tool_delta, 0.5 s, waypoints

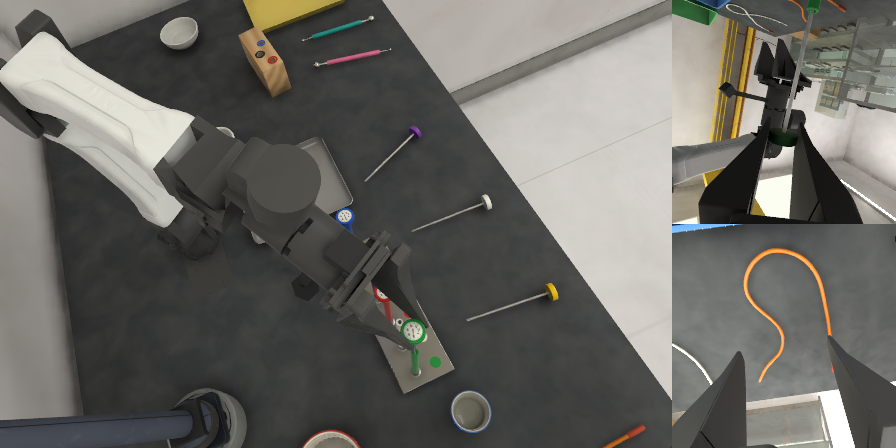R 195 606 -68, -1 100 2, -41 -2 91, 75. L 4 490 124, 75 33 -58, 61 1 79, 24. Camera 723, -13 88 45, 99 14 0

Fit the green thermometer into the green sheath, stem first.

R500500500 L559503521501497500499
